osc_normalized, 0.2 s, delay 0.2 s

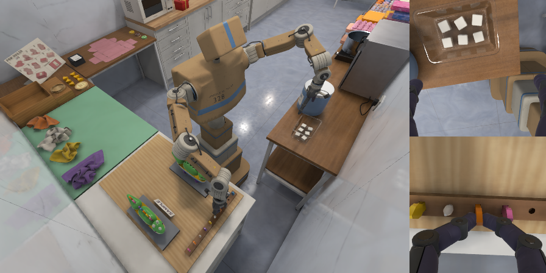R 470 -422 866, 0 -1 -100, -14 99 -1, 1, tips 0 -7 145, 0 10 146. L 431 358 1042, 0 0 -100, 0 -100 0, 126, tips 0 75 146, 0 -74 147. Base. Camera 713 -653 1915, -49 37 -79, 67 74 -7

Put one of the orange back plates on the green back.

[-0.004, 0.004, 0.060, 0.000, 0.000, 0.000, 1.00, 0.000, 0.000, 0.000, 0.000, 0.000, 0.000, 0.000, 0.000, 0.000, 0.000, 0.000, 0.000, -1.00, 0.000, 0.000, 0.000, 0.000, 0.000, 0.000, 0.000, 0.000, 0.000]
